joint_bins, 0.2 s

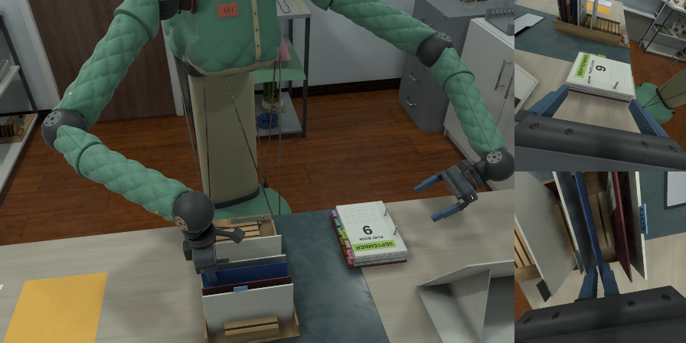R joints 55 46 -59 84 69 -88 -45, 868 -363 148, 2 8 -100, 97 -24 0, 11. L joints 58 44 -71 67 129 -79 82, 856 282 127, -23 -81 -54, -96 27 0, 110. Torso joints 779. Base. Camera 1575 -504 1012, -74 28 -62, 38 92 -3

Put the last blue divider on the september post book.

128 128 128 127 128 128 128 1 128 128 128 128 128 128 128 255 128 128 128 128
